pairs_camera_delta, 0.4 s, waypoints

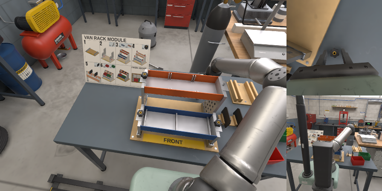R 324 -5 869, -30 69 66, -37 -72 58, 46. Base. Camera 682, 0 -63 -78

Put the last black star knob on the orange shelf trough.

position x=+0 y=-1 z=+0 rotation rx=+0.0 ry=-0.2 rz=-0.3 grip=-46 | base forward=+0 left=+0 turn_left=+0.0
